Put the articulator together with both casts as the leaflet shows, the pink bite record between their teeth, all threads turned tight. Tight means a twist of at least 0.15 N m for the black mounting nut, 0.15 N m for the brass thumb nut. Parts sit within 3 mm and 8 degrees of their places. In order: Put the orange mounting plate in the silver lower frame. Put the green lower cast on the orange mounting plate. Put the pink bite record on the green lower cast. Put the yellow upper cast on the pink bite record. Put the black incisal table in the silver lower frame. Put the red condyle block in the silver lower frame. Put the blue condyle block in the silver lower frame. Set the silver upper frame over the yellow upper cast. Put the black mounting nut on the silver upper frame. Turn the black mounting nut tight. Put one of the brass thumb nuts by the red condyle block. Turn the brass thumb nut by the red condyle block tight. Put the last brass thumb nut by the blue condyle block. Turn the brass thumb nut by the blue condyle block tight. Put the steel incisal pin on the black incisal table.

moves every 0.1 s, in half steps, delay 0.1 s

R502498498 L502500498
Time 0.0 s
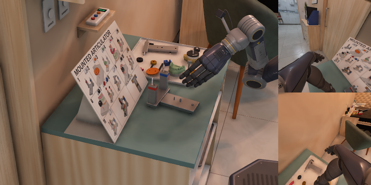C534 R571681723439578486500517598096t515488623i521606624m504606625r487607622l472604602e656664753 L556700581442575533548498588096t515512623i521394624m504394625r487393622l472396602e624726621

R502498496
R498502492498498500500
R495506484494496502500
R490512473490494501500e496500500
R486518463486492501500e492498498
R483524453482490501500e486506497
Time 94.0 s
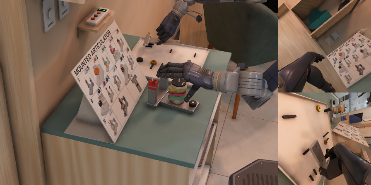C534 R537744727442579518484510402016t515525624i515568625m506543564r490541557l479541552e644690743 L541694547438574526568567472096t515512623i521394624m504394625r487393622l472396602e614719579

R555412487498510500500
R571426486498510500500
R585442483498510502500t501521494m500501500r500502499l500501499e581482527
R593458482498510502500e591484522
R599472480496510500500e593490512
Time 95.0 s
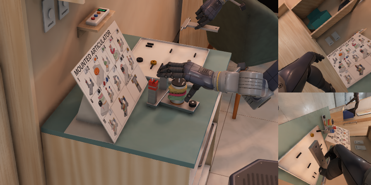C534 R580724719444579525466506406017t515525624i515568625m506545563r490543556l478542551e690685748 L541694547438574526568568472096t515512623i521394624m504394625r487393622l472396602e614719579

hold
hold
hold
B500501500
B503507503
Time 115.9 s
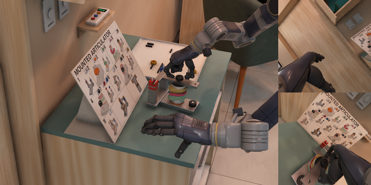C534 R551733620501600501401501489024t516519607i517573608m506544567r490541558l479539553e621710683 L529694481435574517572567482096t515512623i521394624m504394625r487393622l472396602e597719522

R500498500498400500500m500500505r500501504l500500502
R500496500498400502500t501500500m500499505r500499505l501500502
R500496498496400502500r500499505
R500498498496400500500
R500498498498400500500l500500502
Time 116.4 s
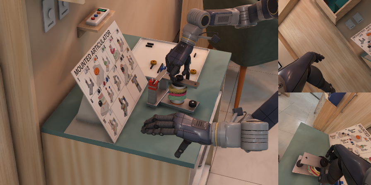C534 R551733620500600501451501413022t517521606i517573608m506543574r490540565l479539557e617696692 L529694481435574516572567482096t515512623i521394624m504394625r487393622l472396602e597719523

R500498498498400500500
R500498498498400500500
R502498498500400500500e412464465
R502498498500400500500
R502498498500400500500e417462449
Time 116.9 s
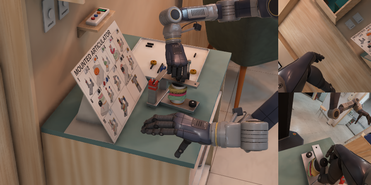C534 R551733620500600500541500409022t517521606i517573608m506543574r490540566l478539559e596688685 L529694481435574516572567482096t515512623i521394624m504394625r487393622l472396602e597719523

R504498498500400500500
R504500498500400500500e427440445
R504500498500406500500e433412452
R502498500500442502500
hold
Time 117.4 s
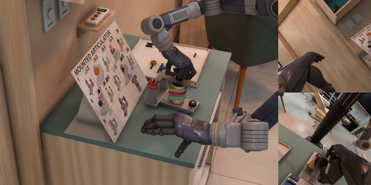C534 R551733619500600500597500475022t517521606i517573608m506543574r490540566l478539559e579673673 L529694481435574516572567482096t515512623i521394624m504394625r487393622l472396602e597719522

R502500502500498500500
hold
hold
hold
hold
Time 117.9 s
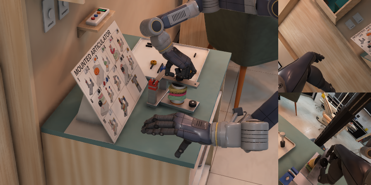C534 R551733619500600500598500478022t517521606i517573608m506543574r490540566l478539559e579673672 L529694481435574516572567482096t515512623i521394624m504394625r487393622l472396602e597719522

hold
R504500502e498492500
hold
hold
hold
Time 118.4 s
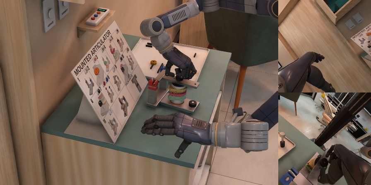C534 R551733619500600500597500478022t517521606i517573608m506543574r490540566l478539559e579672673 L529694481435574516572567482096t515512623i521394624m504394625r487393622l472396602e597719522

Rt500505500i500495500
R502500500500502500500
hold
R502498500500502500500t500502500i500495500
hold
R502498500500502500500t500498499i500499499
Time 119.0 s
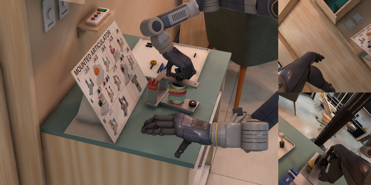C534 R551733619500600500597500476015t517525607i517567608m506543574r490540566l478539559e579672673 L529694481435574516572567482096t515512623i521394624m504394625r487393622l472396602e597719522

Rt500501498i500497498m500500499r500500499l500500499
R502500500500502500500t500505498i501495497m500500497r500500497l501500497
Rt500506498i501493497
R502500500500510500500t501507499i501492498m500500497r500500497l501501497
R500500500500544500500m500500497r500500497l501501498
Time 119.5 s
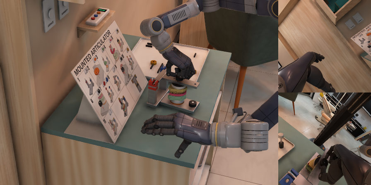C534 R551733619500600500596500472014t517526606i517566607m506543571r490540563l479539556e579673673 L529694481435574517572567482096t515512623i521394624m504394625r487393622l472396602e597719522

R500500500500582502500m500500497r500500497l501501498e547520553
R502502502500602502500m500500497r500500497l500500498
R502502502498606500500m500500497r500500497l500500498e576524569
R500502502498604500500
R500502502500604500500i501492496m500500497r500501497l500501498e583514557
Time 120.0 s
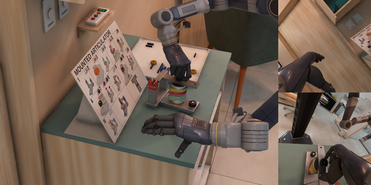C534 R551733619500600500540500408014t517526606i517566608m506543566r490540559l479540553e596678689 L529694481435574517572567482096t515512623i521394624m504394625r487393622l472396602e597719523

R500502502500606500500
R502502502498604500500e577496545
R502502502498594502500m500501498r499501499l500501499
R502502502500586500500
R502502502500582500500e529496512
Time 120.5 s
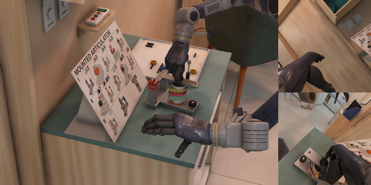C534 R551733620501600500452501412014t517526606i517567608m506544563r490541557l478541551e614676700 L530694481435574517572567482096t515512623i521394624m504394625r487393622l472396602e597719522

R502502500500578500500m500501500r500502499
R502502500500576500500e510534495
R504502500500582500500
R502502500502590502500
R502502500502598502500
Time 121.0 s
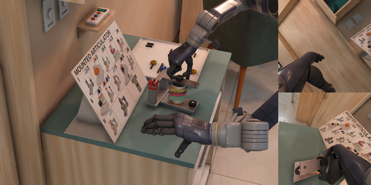C534 R551733620501600500405501470014t517526606i517567608m506545563r490543556l478542551e615687697 L529694481435574516572567482096t515512623i521394624m504394625r487393622l472396602e597719523

R502502500502602500500e436570432
R502502500502604500500
R502500500502606500500e422554405
R504502500502582500500
R504502500504540500500
